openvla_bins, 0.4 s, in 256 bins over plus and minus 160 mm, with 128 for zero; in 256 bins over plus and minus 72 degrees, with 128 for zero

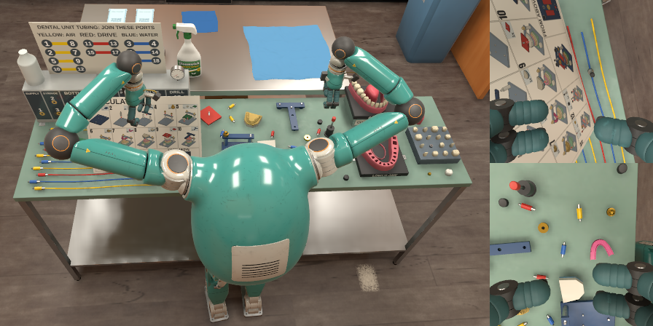R 296 -225 1526, -6 60 80, 4 80 -59, 30, tips 0 -24 130, 12 23 130, -12 23 130. L -352 -155 1426, -6 59 81, -25 77 -58, 32, tips 0 25 129, 12 -24 130, -12 -24 130. Base. Camera 1387, 6 -59 -81

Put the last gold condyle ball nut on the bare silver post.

128 128 128 128 128 128 60 128 128 128 128 128 128 128 128 128 128 128 128 128 128 128 64 128 128 128 128 128 128 128 128 128 89 164 128
